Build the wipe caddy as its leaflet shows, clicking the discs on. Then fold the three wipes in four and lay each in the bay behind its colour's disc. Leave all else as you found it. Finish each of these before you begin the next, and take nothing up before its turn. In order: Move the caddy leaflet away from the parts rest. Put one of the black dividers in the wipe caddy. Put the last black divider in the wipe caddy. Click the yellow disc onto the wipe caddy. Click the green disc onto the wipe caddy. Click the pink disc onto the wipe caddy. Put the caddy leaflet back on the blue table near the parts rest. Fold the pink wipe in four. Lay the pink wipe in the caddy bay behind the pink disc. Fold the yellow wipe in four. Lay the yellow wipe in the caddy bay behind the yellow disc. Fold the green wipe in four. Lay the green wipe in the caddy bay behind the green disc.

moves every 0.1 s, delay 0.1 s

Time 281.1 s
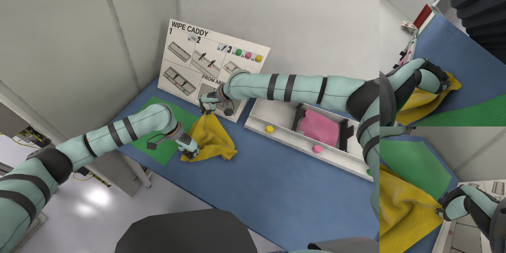C554 R519630356500600500413500549000t514533603i520545605m505544605e596561307 L502642315501600500404501530000t516466602i520453606m505460603e421595284

L496504499t498496499i499506498m500501500
Lt500489496i498509497m500504498
L496502499t500488495m499505497
L496500499t500488495i498510496
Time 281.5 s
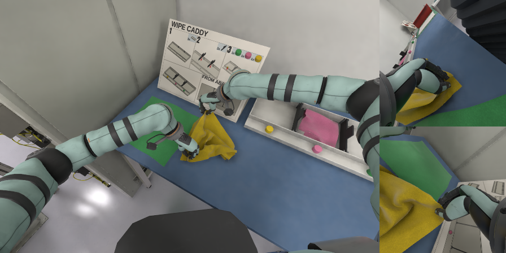C554 R519630356500600500413500549000t514533603i520545605m505544605e596561307 L502642315501600500404501530000t515466603i520454606m505459604e421595283

L497496499m499506497
L498491499t500489496
L499483499
L500479498i498508497
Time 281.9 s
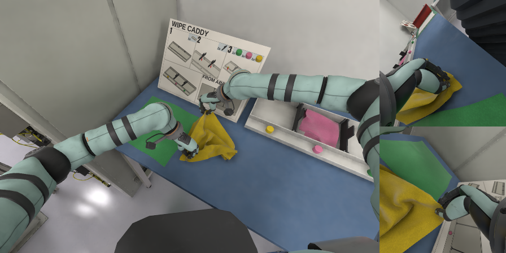C554 R519630356500600500413500549000t514533603i520545605m505544605e597561306 L502639315500600500405500530000t514466603i520455605m504460604e420593284

L500483498
L500488499
L500493499i498509497
hold
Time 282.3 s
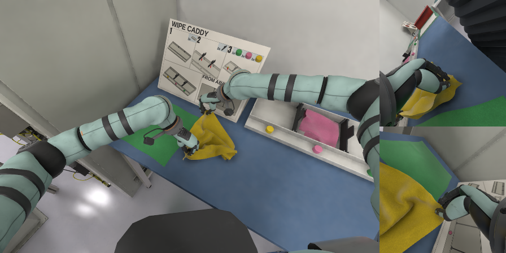C554 R519630356500600500413500549000t514533603i520545605m505544605e596561307 L502634315500600500405500530000t514466603i520455605m504460604e419590286

L499499499
Lt500488495
Lm500506497
R499497498 L499497499
R498488496 L497487496500503500500
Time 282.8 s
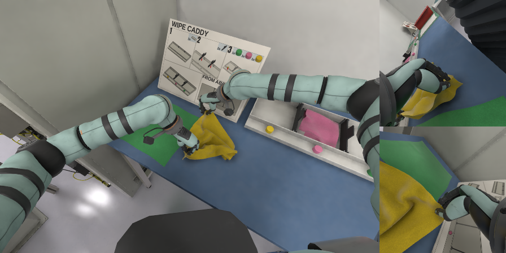C554 R519630356500600500413500549000t514533603i520545605m505544605e596561306 L502633315500600500405500530000t514466603i520456606m504460604e419590286

R497477495 L495476493500506500500
R496468493 L494467490500508500500
R496463492 L492462489500509500500
R495461493 L492460490500509500500
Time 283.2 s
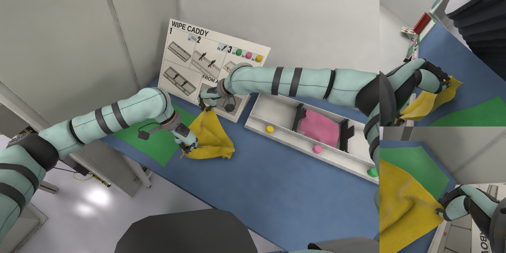C554 R518619354500600500413500549000t514533603i520545605m505544605e599554306 L500622312500600500408500539000t514466603i520456606m504460604e415582289

R495461494 L492459492499507500500
R496461495e500476500 L491459494499505500500
R496461496 L491459495499504500500
R497460496 L492459497
